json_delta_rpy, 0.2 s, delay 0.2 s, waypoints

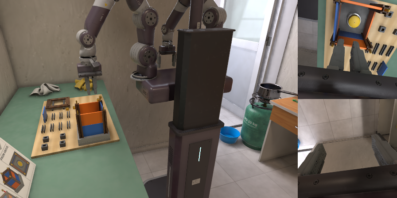R 344 -64 213, 0 0 -100, 0 100 0, 94. L 16 442 222, -1 0 -100, -1 100 0, 17. Base. Camera -858 496 563, 86 -31 -41, -34 -94 1

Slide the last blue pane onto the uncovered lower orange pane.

{"right": {"position": {"x": 0.2, "y": 1.6, "z": 0.1}}, "left": {"position": {"x": 58.9, "y": 74.4, "z": -30.0}, "rotation": {"roll": 0.0, "pitch": -0.4, "yaw": 0.0}}, "base": {"forward": 0.1, "left": -0.2, "turn_left": 0.0}}
